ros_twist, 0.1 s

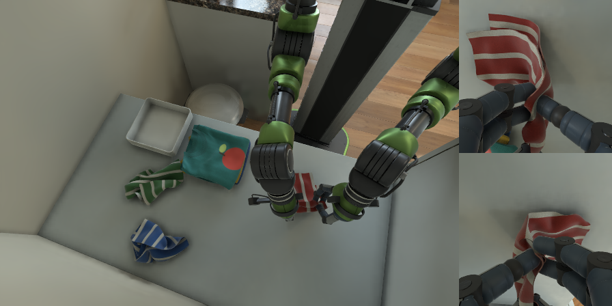R 540 -47 135, -21 17 -96, -84 -54 9, 0, tips 0 -4 140, 12 6 144, -12 7 144. L 507 38 133, 0 -27 -96, 95 31 -9, 0, tips 0 8 142, 12 -8 144, -12 -9 144. Base. Camera 709 -109 831, -32 -20 -93, -43 90 -5

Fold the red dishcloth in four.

right_twist: {linear: {x: 0.066, y: 0.029, z: -0.061}, angular: {x: 0.02, y: 0.01, z: -0.08}}
right_gripper: {position: 0.000}
right_thumb: {thumb_x: 0.000, thumb_y: 0.000, thumb_z: 0.000}
right_index: {index_x: 0.000, index_y: 0.000, index_z: 0.000}
right_middle: {middle_x: 0.000, middle_y: 0.000, middle_z: 0.000}
left_twist: {linear: {x: 0.064, y: 0.029, z: -0.053}, angular: {x: 0.00, y: 0.00, z: 0.00}}
left_gripper: {position: 0.000}
left_thumb: {thumb_x: 0.000, thumb_y: 0.000, thumb_z: 0.000}
left_index: {index_x: 0.000, index_y: 0.000, index_z: 0.000}
left_middle: {middle_x: 0.000, middle_y: 0.000, middle_z: 0.000}
cmd_vel: {linear: {x: 0.000, y: 0.000}, angular: {z: 0.00}}
